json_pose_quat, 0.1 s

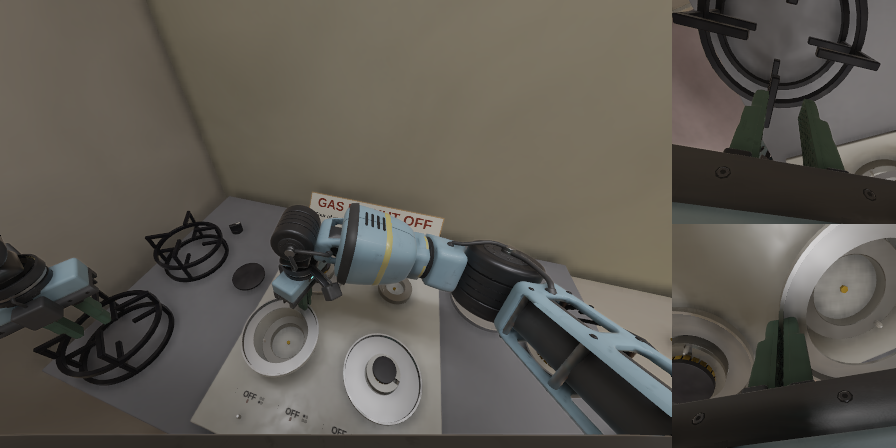R 416 70 78, -6 3 -100, -85 52 6, 3. L 339 432 150, 1 0 -100, 65 -76 1, 28. Base. Head 0 44. Camera 168 0 553, 73 0 -69, 0 -100 0
{"right": {"position": [0.416, 0.070, 0.078], "rotation": [0.017, 0.487, -0.873, -0.026], "gripper": 0.003}, "left": {"position": [0.339, 0.432, 0.150], "rotation": [0.004, 0.938, 0.347, 0.005], "gripper": 0.028}, "base": [0.000, 0.000, 0.000], "head": [0.001, 0.760]}

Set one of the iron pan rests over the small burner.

{"right": {"position": [0.416, 0.070, 0.076], "rotation": [0.017, 0.488, -0.872, -0.028], "gripper": 0.000}, "left": {"position": [0.334, 0.443, 0.151], "rotation": [0.002, 0.938, 0.348, 0.004]}}
